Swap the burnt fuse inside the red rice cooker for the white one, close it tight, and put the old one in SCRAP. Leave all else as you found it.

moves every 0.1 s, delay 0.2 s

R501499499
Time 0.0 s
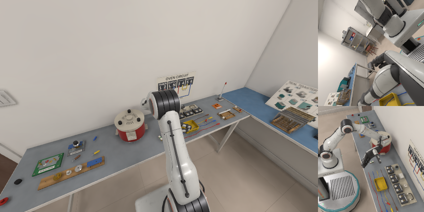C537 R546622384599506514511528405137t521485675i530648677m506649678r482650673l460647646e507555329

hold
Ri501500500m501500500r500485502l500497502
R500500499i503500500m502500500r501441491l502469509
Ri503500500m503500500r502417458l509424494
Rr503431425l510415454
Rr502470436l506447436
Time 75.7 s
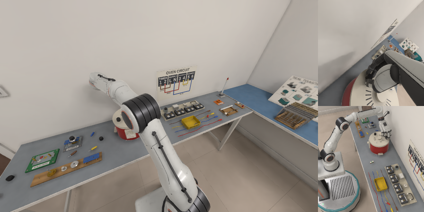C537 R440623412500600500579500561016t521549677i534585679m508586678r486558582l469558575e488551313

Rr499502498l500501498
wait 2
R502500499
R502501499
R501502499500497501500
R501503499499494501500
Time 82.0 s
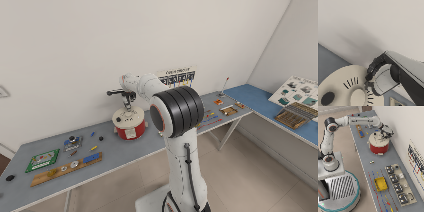C537 R441623412499600499469500595032t522540676i534593678m509593677r486557594l470555585e510537297

R500498500501534498500
R499498500501537498500
R500499500500537498500
R500499500500537499500
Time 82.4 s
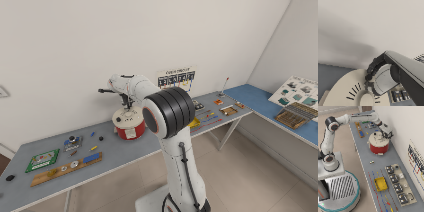C537 R441622412499600500509500600032t522540676i534593678m509593677r486557594l470555585e506538299

R500499500500537499500
R500499499500533498500t499504500i499496500m500496500
R500500499499525498500
R500500499499516499500t500504500i500496500m500496500
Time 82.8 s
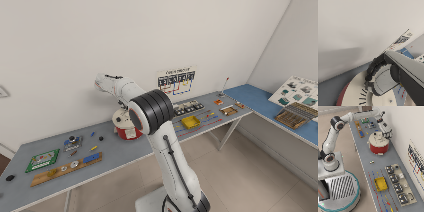C537 R441622412498600500560501580032t522540676i534593678m509593677r486557594l470555585e495545307

R501499500499508499500t500504500i500496500m500496500
Ri500496500m500496500
R502499499500500500500t500503500i500496500m500496500
Rt500501500i500501500m500501500
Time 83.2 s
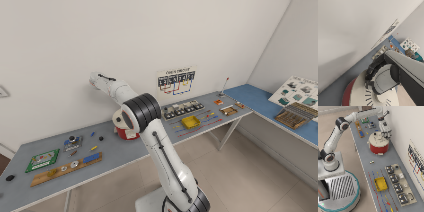C537 R440622412500600500579500561022t521545676i534587678m509588678r486557594l470555585e488552313

Rt501506498i499498499m500498499r500501498l500500499
Rt501512497i499495498m500495498r500500496l501500496
R501499500t501515495i499492497m500493497r500500496
Rt501514496r500500496l501501496
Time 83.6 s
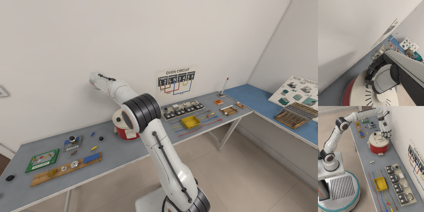C537 R441622412500600500579500561020t522546676i534587678m509587678r486557593l470555584e488551313

Rt501514496i499492498m499493497r500500496l501501496
Rr500501496
Rr500501496l500501497
Rr500501496l500501497
